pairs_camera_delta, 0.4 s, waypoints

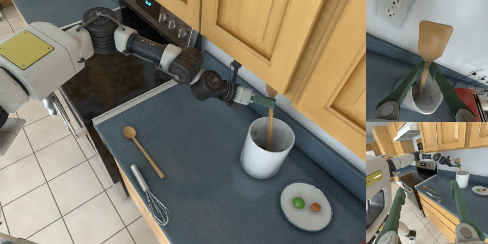R -157 347 321, 5 -71 70, 100 5 -3, 124. L 285 -65 879, 87 16 46, 41 25 -88, 13. Camera 913, -1 -62 -79

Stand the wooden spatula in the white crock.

R: position x=+0 y=+0 z=+0 rotation rx=+0.0 ry=+0.0 rz=+0.0 | L: position x=+32 y=+39 z=-2 rotation rx=+15.3 ry=-1.4 rz=+5.8 grip=-13
